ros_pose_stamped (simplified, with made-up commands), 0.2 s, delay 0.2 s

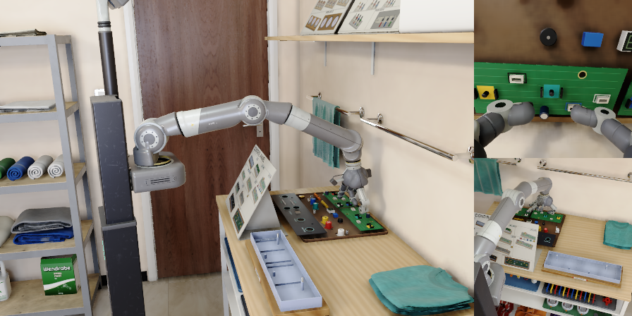R 817 -238 59, 17 1 -99, 18 98 4, 41, tips 0 -33 158, 30 122 159, 0 31 160, -30 122 159. Base. Camera -190 -1717 738, 31 92 -26, 94 -33 -4
pose: {position: {x: 0.8171, y: -0.2380, z: 0.0595}, orientation: {x: 0.092, y: 0.992, z: 0.013, w: 0.082}}
gripper: {position: 0.0412}
thumb: {thumb_x: 0.0000, thumb_y: -0.0334, thumb_z: 0.1576}
index: {index_x: 0.0303, index_y: 0.1223, index_z: 0.1592}
middle: {middle_x: 0.0000, middle_y: 0.0311, middle_z: 0.1601}
ring: {ring_x: -0.0303, ring_y: 0.1223, ring_z: 0.1592}
base: {forward: 0.0000, left: 0.0000, turn_left: 0.000}

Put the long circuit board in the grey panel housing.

pose: {position: {x: 0.8180, y: -0.2372, z: 0.0418}, orientation: {x: 0.092, y: 0.992, z: 0.013, w: 0.082}}
thumb: {thumb_x: 0.0000, thumb_y: -0.0342, thumb_z: 0.1583}
index: {index_x: 0.0303, index_y: 0.1256, index_z: 0.1560}
middle: {middle_x: 0.0000, middle_y: 0.0310, middle_z: 0.1599}
ring: {ring_x: -0.0303, ring_y: 0.1256, ring_z: 0.1560}
base: {forward: 0.0001, left: 0.0000, turn_left: 0.000}
